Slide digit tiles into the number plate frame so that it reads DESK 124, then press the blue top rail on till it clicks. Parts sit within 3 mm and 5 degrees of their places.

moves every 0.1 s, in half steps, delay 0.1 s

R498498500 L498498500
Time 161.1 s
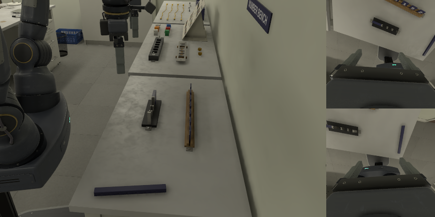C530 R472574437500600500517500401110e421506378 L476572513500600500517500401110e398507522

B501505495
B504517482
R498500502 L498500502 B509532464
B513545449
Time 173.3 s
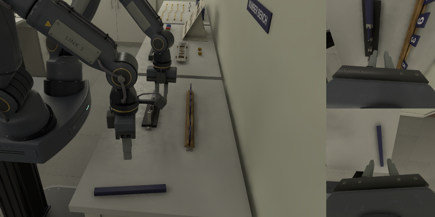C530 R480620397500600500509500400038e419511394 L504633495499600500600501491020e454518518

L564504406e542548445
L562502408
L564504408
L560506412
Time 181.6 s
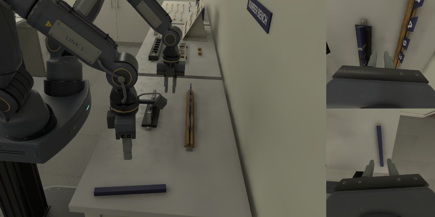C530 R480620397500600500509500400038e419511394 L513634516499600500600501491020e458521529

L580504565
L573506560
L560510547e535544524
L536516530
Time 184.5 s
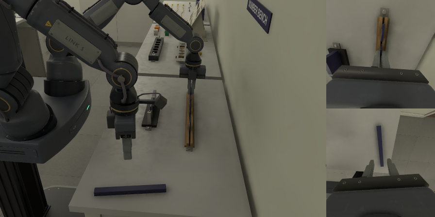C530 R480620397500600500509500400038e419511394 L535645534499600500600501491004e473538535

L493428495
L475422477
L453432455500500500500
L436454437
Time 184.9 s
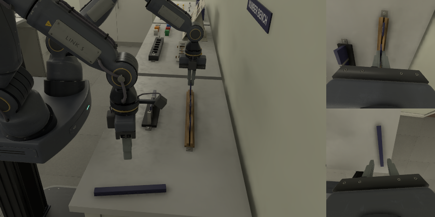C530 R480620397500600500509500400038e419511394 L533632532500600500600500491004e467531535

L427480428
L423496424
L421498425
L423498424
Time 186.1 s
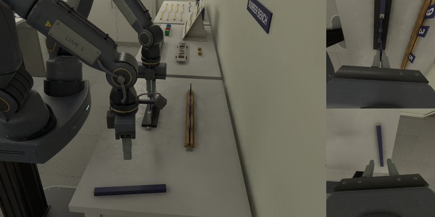C530 R480620397500600500509500400038e419511394 L491627490500600500600500491004e445512519

hold
hold
hold
L498504502
L498508502
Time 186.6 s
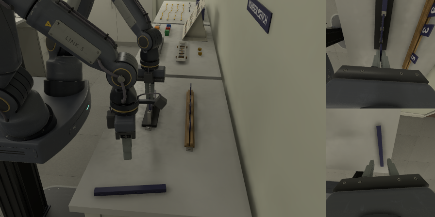C530 R480620397500600500509500400038e419511394 L491629489500600500600500491004e446513518

L498510502
L498508500
L498508500
L498508500
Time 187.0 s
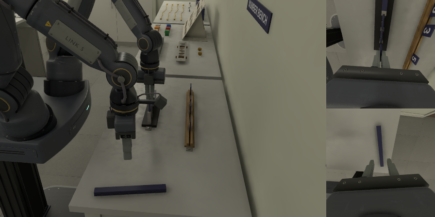C530 R480620397500600500509500400038e419511394 L491631489500600500600500491004e447514517

hold
hold
hold
L500512502
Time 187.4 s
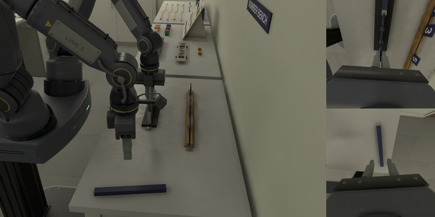C530 R480620397500600500509500400038e419511394 L491632489500600500600500491004e448514516

L500528502
L498544500e529522489
L498550500e533524486
L498542500
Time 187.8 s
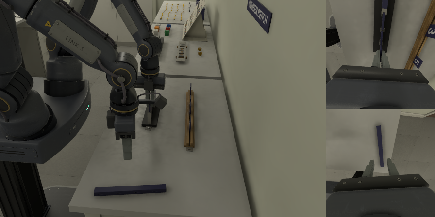C530 R480620397500600500509500400038e419511394 L491638489500600500600500491004e451517515

L498528500500500500516
L498514502
hold
hold
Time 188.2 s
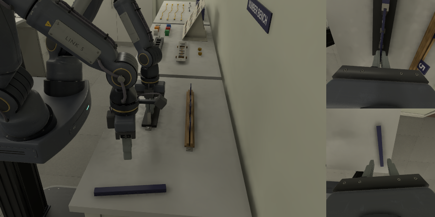C530 R480620397500600500509500400038e419511394 L491644489499600500600501491004e455520512

hold
hold
L498498500
hold
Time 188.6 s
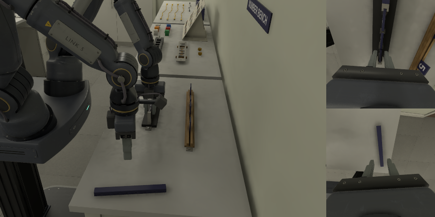C530 R480620397500600500509500400038e419511394 L491645489499600500600501491020e455520512

hold
R498512502 L498486500
R498530502 L498470502
R500560502 L499446506
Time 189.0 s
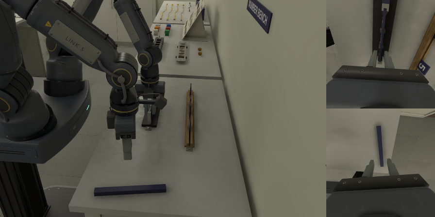C530 R480621397500600500509500400038e420511394 L491644489499600500600501491020e455520512

R500582502 L500428516
R498594502 L503426544
R498592502 L505438574
R498570502 L505456598
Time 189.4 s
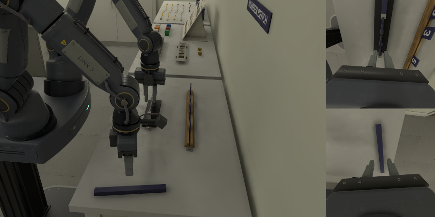C530 R480637397500600500509500400038e431517393 L491631493500600500600500491020e447513520

R498544502 L507470608
R498516500 L508476608
R498504500 L509478608
L509476610
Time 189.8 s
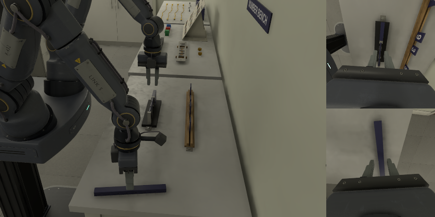C530 R480648398500600500509500400038e439522393 L493623514499600500600500491020e440510533

L507476608
L509476608
L508478608
L508478608
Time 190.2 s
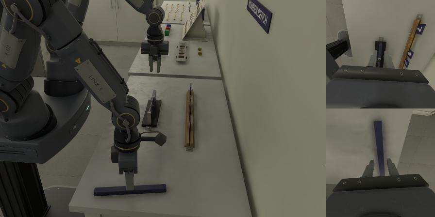C530 R480648398500600500509500400038e439522393 L495619537500600500600500491020e435510543

L509476610
L506476606
L506476606
L508478600
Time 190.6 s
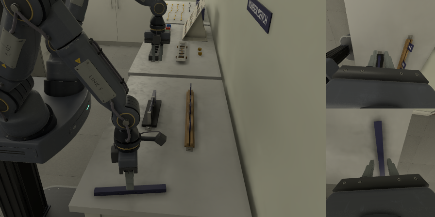C530 R480648398500600500509500400038e439522393 L497614559499600500600501491020e434511548

L506482588
L503486562
L501490540
L500496518
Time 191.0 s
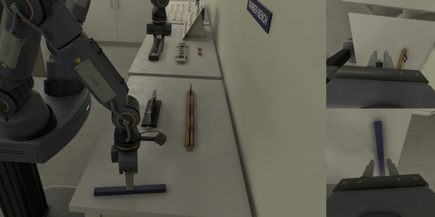C530 R480647398500600500509500400038e439522393 L498610577499600500600501491020e435512552

hold
hold
L498498498
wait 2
L498498498
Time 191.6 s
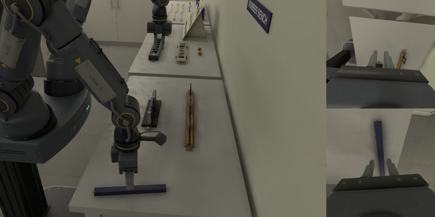C530 R480648398500600500509500400038e439522393 L499610580500600500600501491020e436513552

R498500498 L498498496
hold
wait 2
R498506500
R498514500
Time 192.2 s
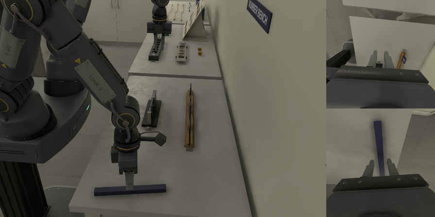C530 R480648397500600500509500400038e439522393 L499610579500600500600501491020e436513552

R498526498
R498534498
R498530500
R498520500
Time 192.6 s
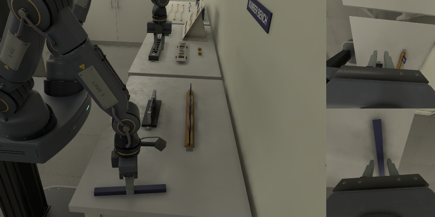C530 R480653397500600500509500400038e443525393 L499610579500600500600500491020e436513552

R498510500
hold
hold
R500498500500500500462
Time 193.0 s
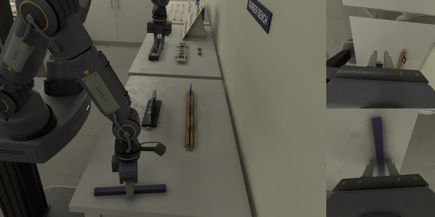C530 R480656397500600500509500400038e446527393 L499610579500600500600500491020e436513552

hold
hold
hold
hold
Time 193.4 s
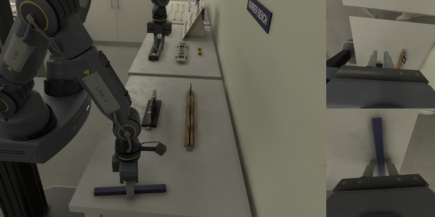C530 R480656397500600500509500400030e446527393 L499610579500600500600500491020e436513552

hold
hold
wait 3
R498486498
R498470498
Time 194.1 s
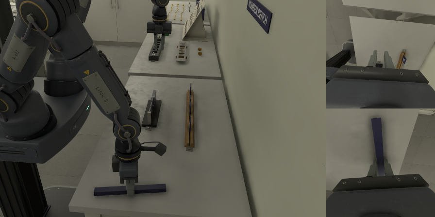C530 R480656397500600500509500400019e446527393 L499610579500600500600501491020e436513552

R498444500
R498422502
R499406510
R501404522500498500500
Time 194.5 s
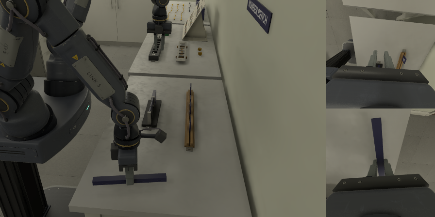C530 R480643398500600500509500400019e438520393 L499610579500600500600501491020e436513552

R503430540500488500500
R504460556500476500500
R507484576500468502500
R509494592500464500500
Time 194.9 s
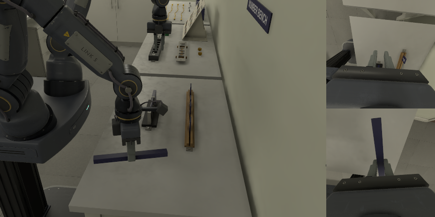C530 R481630407500600500520500402019e428514396 L499610579500600500600501491020e436513552

R510500600500462500500
R510502604500462500500
R510502604500462500500
R510502606502462500500
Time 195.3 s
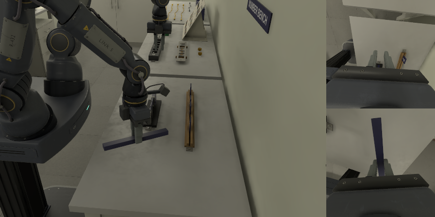C530 R484630428500600500545500411019e434515402 L499610579500600500600500491020e436513552

R510500604502462500500
R510500604502462500500
R510502602500464498500
R510502604500462498500
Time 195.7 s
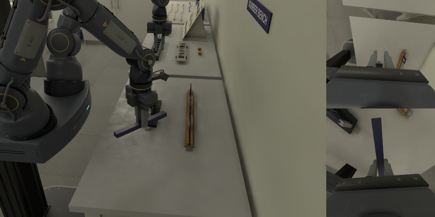C530 R486631450500600500568500427019e442517411 L499610579500600500600500491020e436513552

R510500604500462500500
R510500604502462500500
R510502604502462500500
R510502600502462500500
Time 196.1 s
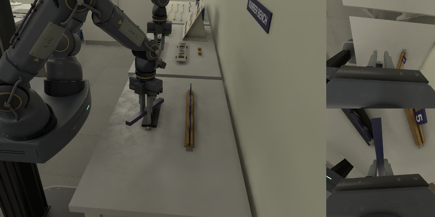C530 R488631472500600500585500448019e450522423 L499610579500600500600500491020e436513552

R510500602500462500500
R510500602500462500500
R510502600502464498500
R509504592502464498500
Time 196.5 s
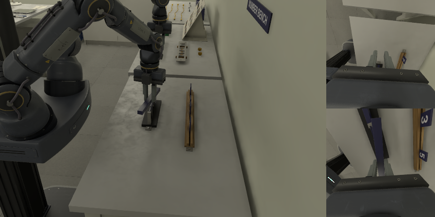C530 R491632493499600500596500473019e456529436 L499610580500600500600500491020e436513552

R506510570502472500500
R503520546500482500500
R501526524
R499524510
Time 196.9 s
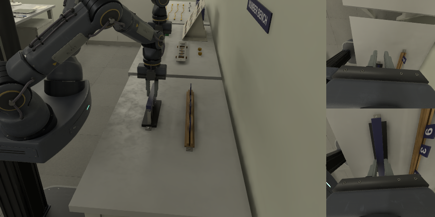C530 R492635507500600500600500491019e460536446 L499610579500600500600500491020e436513552

R500514500
hold
hold
R498498498
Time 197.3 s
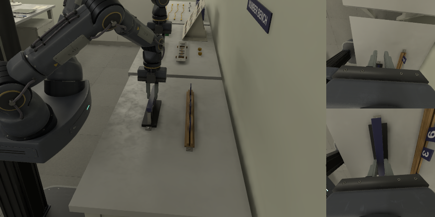C530 R492638508500600500600500491019e461539448 L499610579500600500600500491020e436513552

hold
R498502498
R498506498
R498508498
R498506498
R498506498
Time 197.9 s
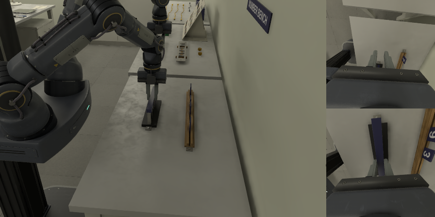C530 R492639508500600500600500491019e461539449 L499610580500600500600501491020e436513552

R498504498
R498502498
hold
hold
hold
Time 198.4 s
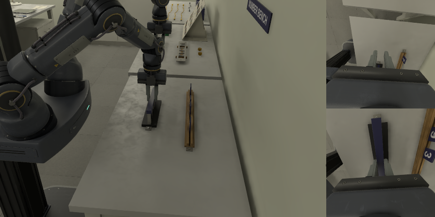C530 R492640507500600500600500491019e461540449 L499610579500600500600501491020e436513552

hold
hold
R498498496
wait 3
R498502498
R498508498
R498514498
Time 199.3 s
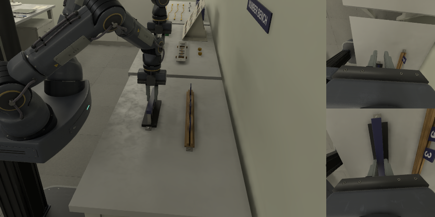C530 R492641507500600500600500491019e461540449 L499610580500600500600500491020e436513552

R498520498
R498524498
R498530498
hold
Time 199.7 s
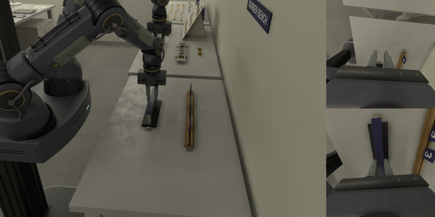C530 R492641507500600500600500491019e462540449 L498610579500600500600500491020e436513552

hold
R498520498
R498510498
R498502498
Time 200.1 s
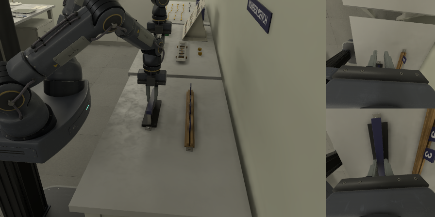C530 R492641507500600500600500491019e462540449 L499610579500600500600500491020e436513552

R498494498e503502492
R498492498e505502491
Re502500496
hold
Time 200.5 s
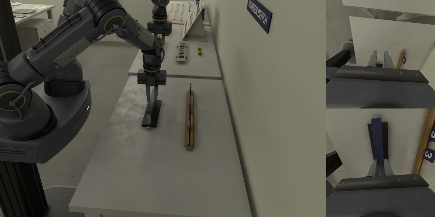C530 R492641507500600500600500491019e462541448 L499610580499600500600501491020e436513552

hold
R498492498500498500519
hold
hold
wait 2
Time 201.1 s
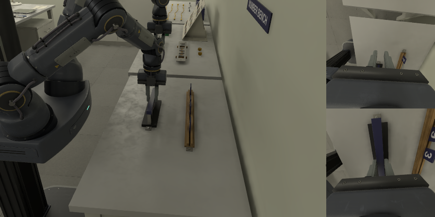C530 R492640507500600500600500491029e462540448 L499610580500600500600500491020e435513552

hold
R498500498
R498490498
R498474498
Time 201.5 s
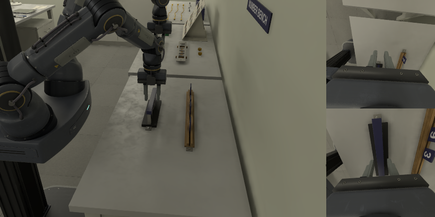C530 R492640507500600500600500491038e462540448 L499610579500600500600501491020e436513552

R498448498 L498498498
R498428498
R498416498
R496420498
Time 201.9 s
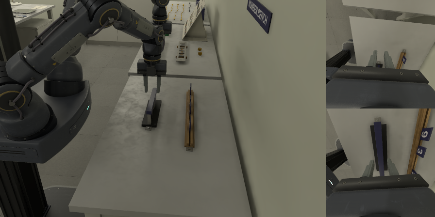C530 R492628507500600500600500491038e459536446 L499610580500600500600501491020e436513552

R498440498
R498462498
R498482498
hold
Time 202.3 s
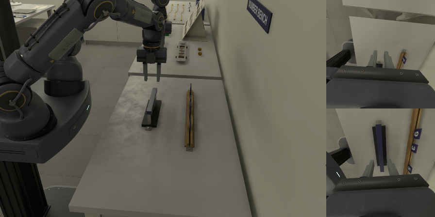C530 R492617507500600500600500491038e456531443 L499610580500600500600501491020e436513552

hold
hold
hold
hold
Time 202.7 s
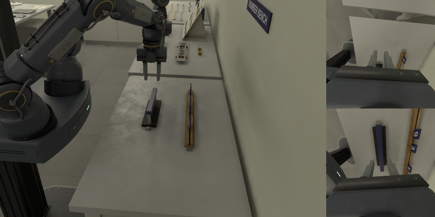C530 R492617507500600500600500491038e456531443 L499610580500600500600501491020e436513552

hold
hold
hold
hold
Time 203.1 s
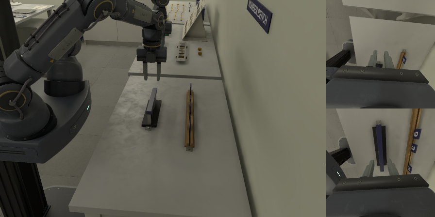C530 R492617507500600500600500491038e456531443 L499610580500600500600500491020e436513552

done
